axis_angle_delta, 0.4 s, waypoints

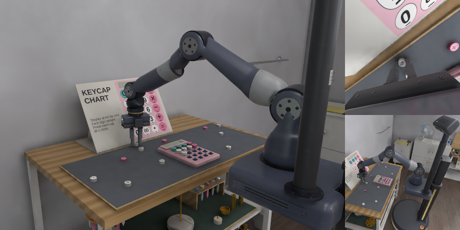R 660 134 29, 0 0 -100, -33 -94 0, 20. Base. Camera -334 840 474, 71 -65 -26, -67 -74 1

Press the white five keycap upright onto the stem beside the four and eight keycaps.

position: -3.7 -1.3 3.9; rotation: -0.01 0.00 1.00 10.0; gripper: 0.0
